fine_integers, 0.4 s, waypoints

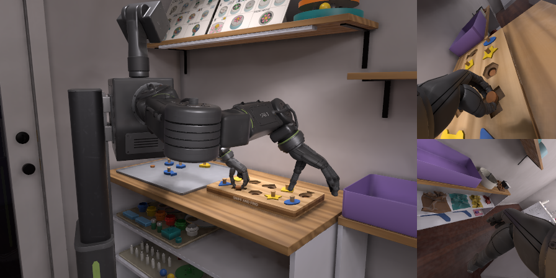R 401 -399 218, 0 1 -100, 85 -52 0, 81, tips 13 -10 103, 18 89 104, 3 90 105, -11 90 102, -24 88 86. L 464 160 46, 0 0 -100, -80 60 0, 19, tips 13 -23 104, 20 -56 105, 6 -54 104, -8 -36 47, -18 -35 43. Base. Camera -88 -1034 480, 33 93 -18, 94 -33 -1
40132,-39933,21805,-27362,-15339,-63,8060,1255,-1036,10329,1774,8900,10427,332,8963,10528,-1054,8991,10218,-2366,8785,8576,46418,16022,4592,-13956,28104,-10,1892,1332,-2333,10426,2022,-5616,10524,551,-5355,10424,-837,-3577,4678,-1848,-3490,4301,0,0,0

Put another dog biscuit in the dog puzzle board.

40147,-39890,21808,-27361,-15339,-58,8060,1252,-1034,10329,1776,8898,10428,330,8961,10529,-1056,8989,10218,-2367,8783,8577,46519,15984,3837,-14013,28058,-24,399,1450,-3418,10130,1822,-4716,10324,551,-5061,10324,-848,-3500,4723,-1819,-3492,4306,10,-10,-1
